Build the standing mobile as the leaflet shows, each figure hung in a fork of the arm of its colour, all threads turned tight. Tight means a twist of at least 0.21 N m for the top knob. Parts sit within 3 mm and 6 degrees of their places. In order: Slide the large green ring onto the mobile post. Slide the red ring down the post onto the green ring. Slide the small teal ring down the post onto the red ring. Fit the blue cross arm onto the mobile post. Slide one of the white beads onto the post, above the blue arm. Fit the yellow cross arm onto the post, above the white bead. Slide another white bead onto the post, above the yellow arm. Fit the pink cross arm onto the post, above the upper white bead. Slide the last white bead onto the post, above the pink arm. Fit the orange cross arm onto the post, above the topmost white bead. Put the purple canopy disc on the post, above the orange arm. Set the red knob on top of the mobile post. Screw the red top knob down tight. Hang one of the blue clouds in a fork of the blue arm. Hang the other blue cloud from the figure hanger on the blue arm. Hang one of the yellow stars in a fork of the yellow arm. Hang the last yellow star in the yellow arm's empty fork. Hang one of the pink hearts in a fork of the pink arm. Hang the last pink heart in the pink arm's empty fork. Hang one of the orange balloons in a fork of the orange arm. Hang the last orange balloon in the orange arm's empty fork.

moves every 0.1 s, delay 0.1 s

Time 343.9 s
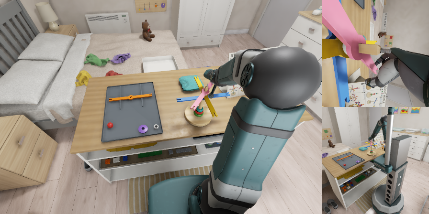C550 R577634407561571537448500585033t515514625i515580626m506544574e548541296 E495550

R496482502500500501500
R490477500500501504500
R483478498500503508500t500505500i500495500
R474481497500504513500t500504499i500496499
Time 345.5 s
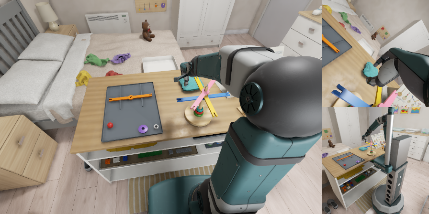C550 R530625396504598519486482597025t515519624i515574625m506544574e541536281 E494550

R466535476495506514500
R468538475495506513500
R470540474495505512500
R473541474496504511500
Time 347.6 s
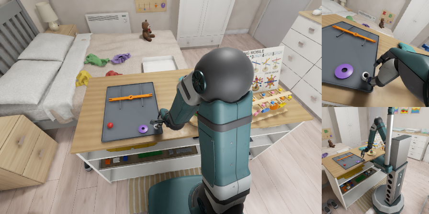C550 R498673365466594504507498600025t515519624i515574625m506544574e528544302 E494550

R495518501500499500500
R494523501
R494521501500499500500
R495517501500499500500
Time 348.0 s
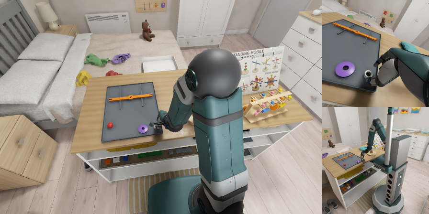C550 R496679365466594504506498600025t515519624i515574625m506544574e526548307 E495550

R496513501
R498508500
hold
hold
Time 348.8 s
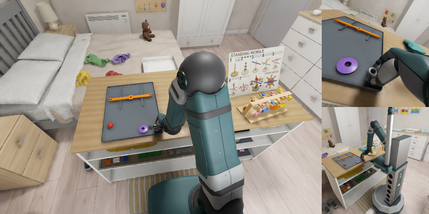C550 R495685365466594503505499600021t516522624i515571625m506544574e523552313 E495550

Ri500495500
Rt500503500i500495500
Rt499504500i500495500
Rt499501500i500498500
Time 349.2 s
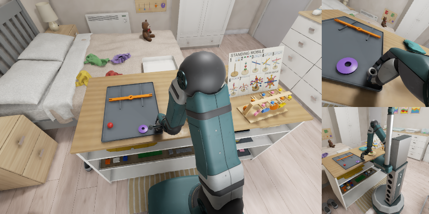C550 R495685365466594503505499600016t516524624i515566626m506544574e523552313 E495550

Rt500504499i501495498m500500498
Rm500500497
Rt501507499i501493499m500500497
Ri500494499m500500497
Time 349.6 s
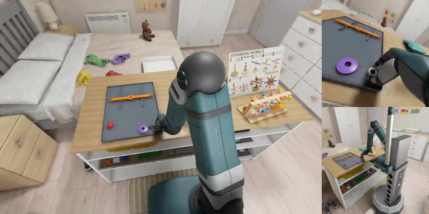C550 R495685365466594503505499600015t515524624i516565625m506544572e523552313 E494550

Rm500500497
Rm500500497
hold
R500498500
R500488501
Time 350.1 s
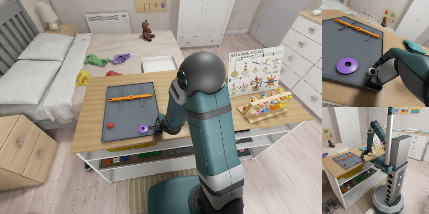C550 R495685365466594503505499600014t515525624i515565626m507544568e523552313 E495550

R502475502
R508461507501502500500
R514453512500504500500
R518449516500506500500
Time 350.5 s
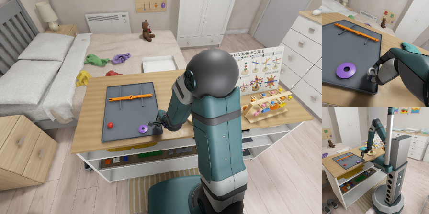C550 R496676366466594504506498600014t515525625i515565626m507544568e527546305 E494550

R521448518500506500500
R524449519500507500500
R527450519500508500500
R531452517500508500500
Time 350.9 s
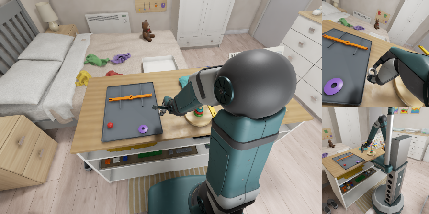C550 R504655373466594507515498599014t516525625i515565626m507544568e535538288 E495550

R535454516500509500500
R539457515500510500500
R542459514500510499500
R545462512500510499500
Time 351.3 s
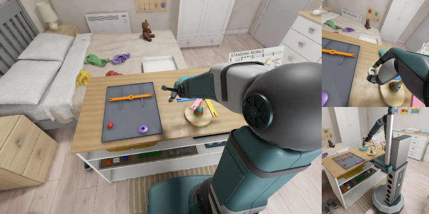C550 R517636380467594511528498596014t516525625i515565626m507544568e540535276 E494550

R548465511500511499500
R551469510500512500500
R554474509500513500500
R556482507500513500500
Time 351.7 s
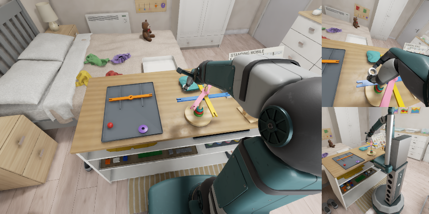C550 R535621385469594516542498591014t516525625i515565626m507544568e542535269 E494550

R555490505500512499500
R546497503500510499500
R533501502500507499500
R518502501
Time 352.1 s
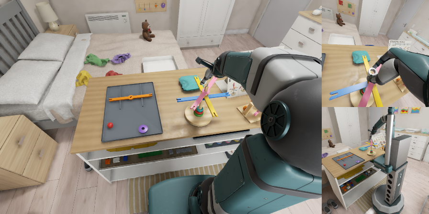C550 R556616387472594521556498583014t516525625i515565626m507544568e542535270 E495550

R508501500
hold
hold
hold
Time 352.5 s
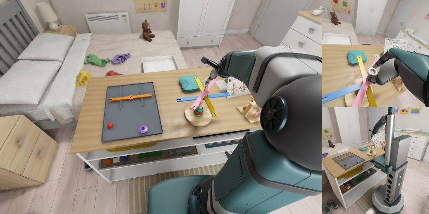C550 R560616387473594521559498581014t516525625i515565626m507544568e543535271 E495550

hold
R500506500
R500511500
R500513500
R500512500
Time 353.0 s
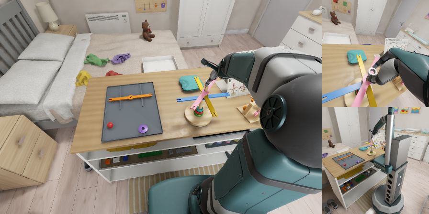C550 R561618387474594521559498581014t516525625i515565626m507544568e543535272 E495550

R500512500
R500512500
R500511500
R500510500
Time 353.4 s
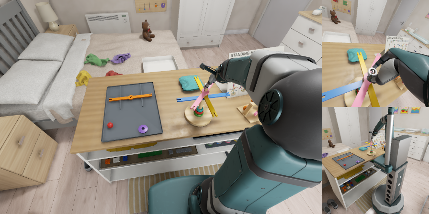C550 R560623387474594521559498581014t516525625i515565626m507544568e544535274 E495550

R500510500
R500511500
R500510500
R500509500t500505499i501496499m500500499
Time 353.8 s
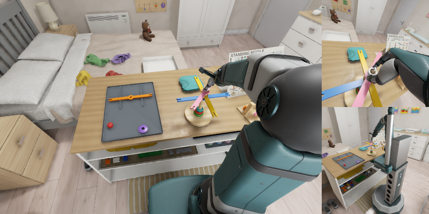C550 R560628387474594521559498581014t516525625i515565626m507544568e544535276 E494550

R500506500t500502500i500499500
Rt500499500i500501500m500500501
Rt500497500i500503500m500500501
Rt500495500i500505500
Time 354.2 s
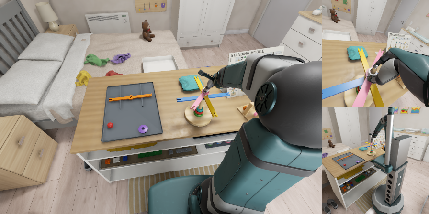C550 R560630387474594521559498581016t515524625i515566626m507544567e544535278 E494550

Rt500493500i500509500m500500502
Rt500497500i500506500
Rm500500505
Rt500501500
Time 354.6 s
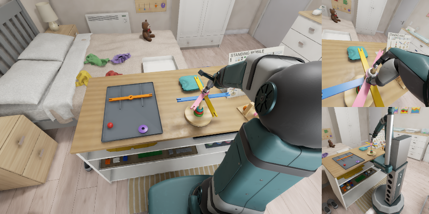C550 R560630387474594521559498581025t515518625i515573626m507544569e544535278 E494550

Rm500500504
hold
hold
R503489498500501500500
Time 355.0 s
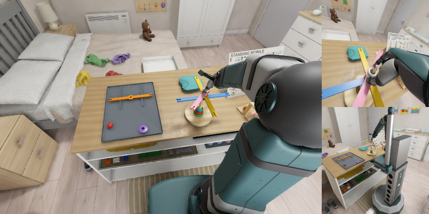C550 R560630387474594521559498581025t515519625i515574626m507544574e544535278 E494550

R504478496
R500473498499498499500
R491477503498494497500t500495500i500505500
R478490510498489495500t500491500i500509500
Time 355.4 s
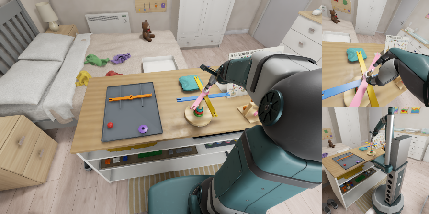C550 R561622387474594520558498582025t515519625i515574626m507544574e544535274 E495550

R466503514498485495500t500492500
R456513517498483495500
R451519518498483495500
R448522518499483496500
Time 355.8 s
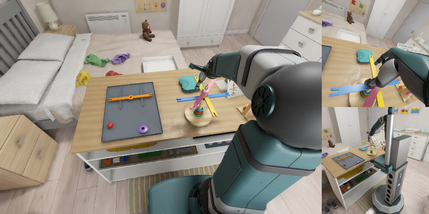C550 R547624392478597512539497592037t515511625i515583626m507544574e543535277 E494550

R447523517499484496500
R447523517499484496500
R447524516500485497500
R447525516500486497500
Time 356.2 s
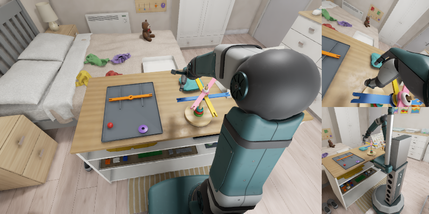C550 R527633399482598506517497599037t515511625i515583626m507544574e540538289 E494550

R448525516500486497500
R448525516500487497500
R448526516500487498500
R448526516500488498500
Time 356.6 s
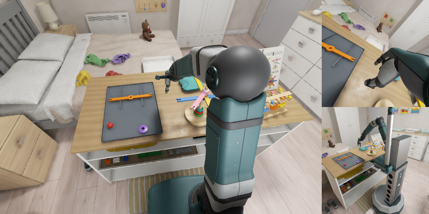C550 R507643405486599502498498600037t515511625i515583626m507544574e535543302 E495550

R448526516501489498500
R449525516501490499500
R450525516501490499500
R450526516500490498500
